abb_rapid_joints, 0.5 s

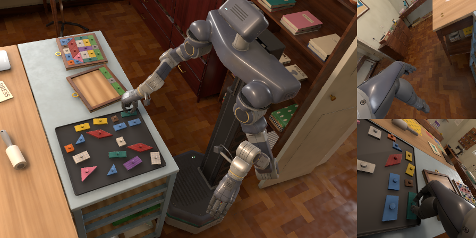R joints 79 38 -109 121 2 -91 68, 403 -229 32, 0 0 -100, 88 -47 0, 2, tips 15 34 124, 16 59 126, 7 44 72, -10 40 64, -21 40 58. L joints 106 38 -61 132 39 -104 16, 310 420 169, 0 0 -100, -87 -50 0, 96, tips 15 12 123, 21 -106 124, 4 -106 125, -13 -107 122, -28 -104 102. Torso joints 616. Base. Camera 848 786 1296, -39 -52 -75, -88 46 14
T_ROB_R: MoveAbsJ [78.8,38.2,-109.0,120.9,1.8,-90.6,68.3], vmax, fine, tool0;
T_ROB_R: g_MoveTo 2.1;
T_ROB_R: Set_thumb [15.2,34.3,124.3];
T_ROB_R: Set_index [15.9,58.8,125.5];
T_ROB_R: Set_middle [6.5,44.1,72.5];
T_ROB_R: Set_ring [-9.6,39.8,64.3];
T_ROB_R: Set_little [-21.1,39.5,57.9];
T_ROB_L: MoveAbsJ [106.5,37.9,-60.9,132.2,39.2,-103.9,16.5], vmax, fine, tool0;
T_ROB_L: g_MoveTo 96.0;
T_ROB_L: Set_thumb [15.1,12.0,123.1];
T_ROB_L: Set_index [21.1,-105.7,124.2];
T_ROB_L: Set_middle [4.0,-106.2,125.3];
T_ROB_L: Set_ring [-12.5,-106.9,121.5];
T_ROB_L: Set_little [-28.1,-104.4,102.2];
Set_torso [616.4];
Set_base [0.0,0.0,0.0];

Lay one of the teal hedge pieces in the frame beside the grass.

T_ROB_R: MoveAbsJ [82.0,45.6,-96.3,121.8,17.4,-86.5,54.2], vmax, fine, tool0;
T_ROB_R: g_MoveTo 0.3;
T_ROB_R: Set_thumb [15.3,39.3,123.4];
T_ROB_R: Set_index [16.0,53.6,124.6];
T_ROB_R: Set_middle [6.6,44.2,67.3];
T_ROB_R: Set_ring [-9.5,40.2,60.4];
T_ROB_R: Set_little [-21.2,40.6,54.3];
T_ROB_L: MoveAbsJ [106.7,37.7,-61.1,132.2,39.1,-103.9,16.3], vmax, fine, tool0;
Set_base [-0.2,-0.2,0.0];
